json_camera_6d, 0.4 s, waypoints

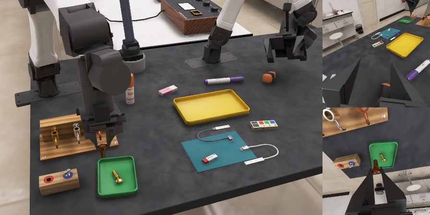R -128 78 689, 6 94 33, 95 -15 26, 21. L 372 -169 993, -33 78 -53, -85 -1 52, 75. Camera 552, 1 -82 -58
{"right": {"position": [-0.128, 0.078, 0.689], "rotation": [-0.295, -0.300, 0.907, 0.954, -0.149, 0.260], "gripper": 0.021}, "left": {"position": [0.372, -0.169, 0.993], "rotation": [-0.403, -0.622, -0.671, -0.855, -0.007, 0.519], "gripper": 0.075}}

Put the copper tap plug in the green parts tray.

{"right": {"position": [-0.123, 0.112, 0.691], "rotation": [-0.298, -0.339, 0.892, 0.954, -0.144, 0.264], "gripper": 0.021}, "left": {"position": [0.372, -0.169, 0.993], "rotation": [-0.403, -0.622, -0.671, -0.855, -0.007, 0.519], "gripper": 0.075}}
